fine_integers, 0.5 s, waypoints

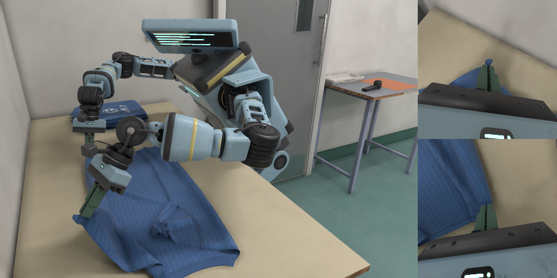R 610 25 56, 18 23 -96, 98 -15 14, 2. L 636 522 136, 61 19 -77, 29 -96 0, 4. Base. Camera 607 1160 572, -36 -84 -41, -92 40 0
60957,2550,5605,-22992,-20103,-4414,177,63562,52189,13599,-28312,-4136,-10290,366,0,0,0

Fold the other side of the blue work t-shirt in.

63039,2771,4665,-24156,-17572,-4624,0,70380,52085,10353,-28279,-4145,-10343,622,-23,2,4
